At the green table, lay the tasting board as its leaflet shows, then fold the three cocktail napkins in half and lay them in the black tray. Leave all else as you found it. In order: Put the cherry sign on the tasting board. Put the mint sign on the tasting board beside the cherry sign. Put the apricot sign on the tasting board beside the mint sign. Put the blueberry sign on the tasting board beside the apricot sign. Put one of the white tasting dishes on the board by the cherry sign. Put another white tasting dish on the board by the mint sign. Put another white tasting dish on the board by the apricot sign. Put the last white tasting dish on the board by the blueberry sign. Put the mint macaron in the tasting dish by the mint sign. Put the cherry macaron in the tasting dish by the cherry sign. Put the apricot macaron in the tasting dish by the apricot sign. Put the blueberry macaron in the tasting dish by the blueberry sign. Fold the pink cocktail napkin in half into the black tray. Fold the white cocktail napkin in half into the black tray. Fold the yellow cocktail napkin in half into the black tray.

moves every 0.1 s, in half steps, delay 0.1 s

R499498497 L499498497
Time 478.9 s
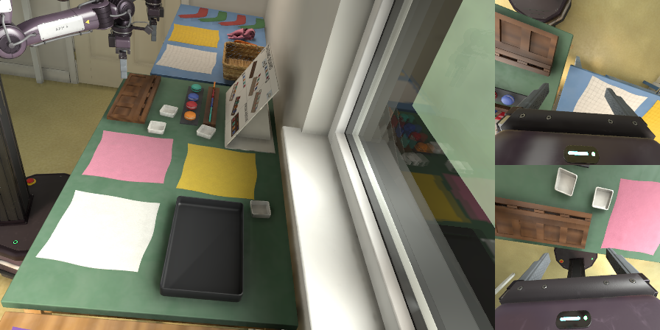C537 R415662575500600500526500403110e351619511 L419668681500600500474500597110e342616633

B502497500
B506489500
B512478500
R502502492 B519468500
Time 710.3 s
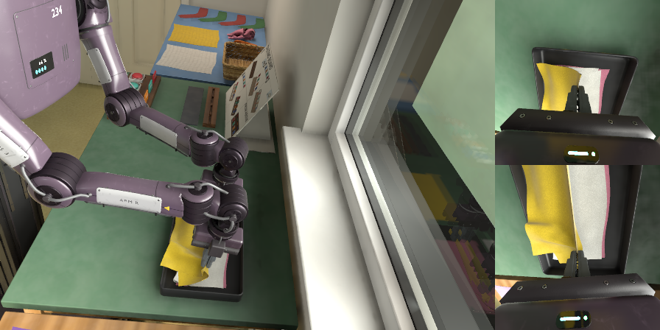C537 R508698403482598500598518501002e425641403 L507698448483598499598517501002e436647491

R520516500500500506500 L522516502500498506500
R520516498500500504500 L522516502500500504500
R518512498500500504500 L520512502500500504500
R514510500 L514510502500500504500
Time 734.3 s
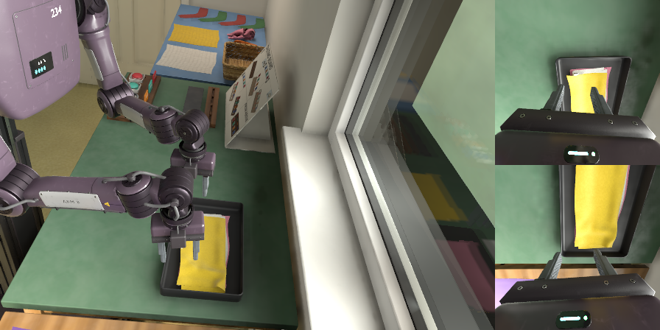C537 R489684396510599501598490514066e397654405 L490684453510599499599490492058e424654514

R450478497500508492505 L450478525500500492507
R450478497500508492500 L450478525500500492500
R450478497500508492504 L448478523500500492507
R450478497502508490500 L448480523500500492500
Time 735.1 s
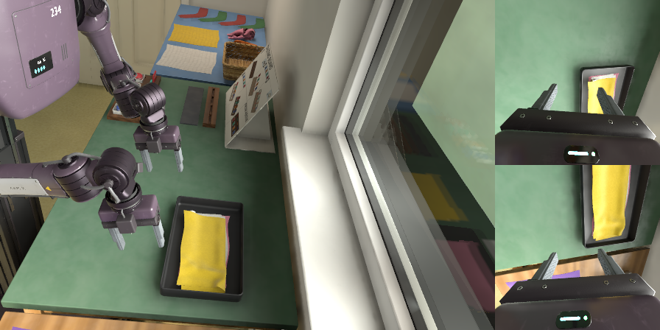C537 R469676395523597500597477503078e375656410 L470675463523597498597477492078e420651537

R480490500500502496500 L478492510500500496500
R488496500500502498500 L488496504
R494498500500502500503 L494498500500500500503
hold
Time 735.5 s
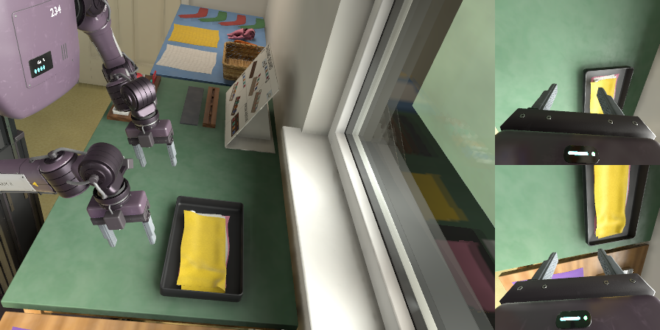C537 R465674395525597500597475501078e370655412 L467674465525597497596475492078e420648543

hold
R498500500
hold
hold
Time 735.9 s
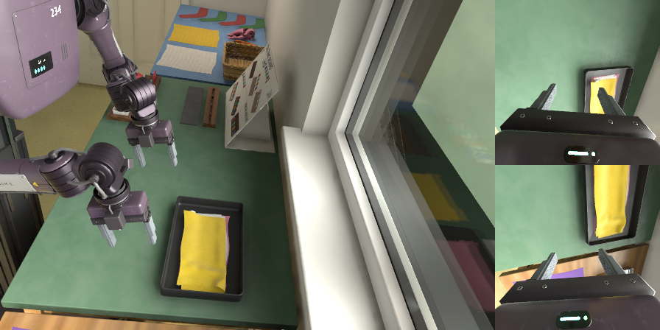C537 R465674395525597500597475501081e370655411 L467674465525597498597475492081e420648543

hold
hold
hold
hold
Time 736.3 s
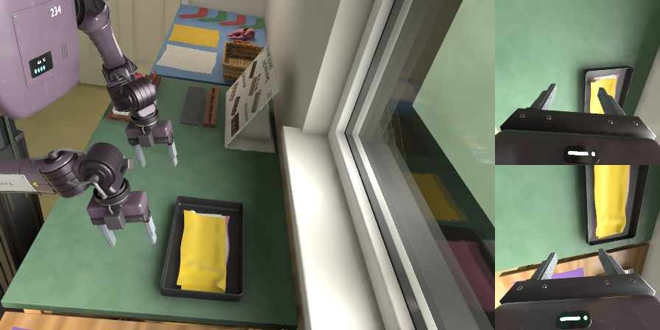C537 R465674395525597500597475501081e370655411 L467674465525597498597475492081e420648543

hold
hold
hold
hold
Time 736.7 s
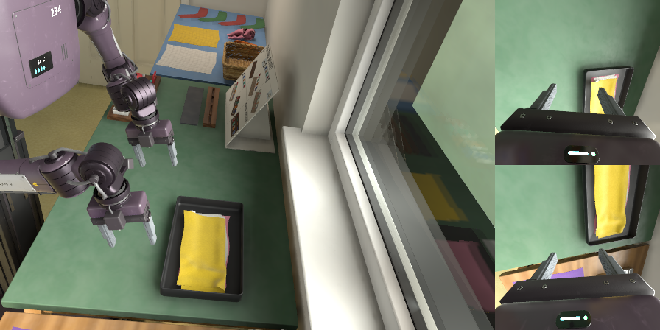C537 R465674395525597500597475501081e370655411 L467674465525597498597475492081e420648543

done
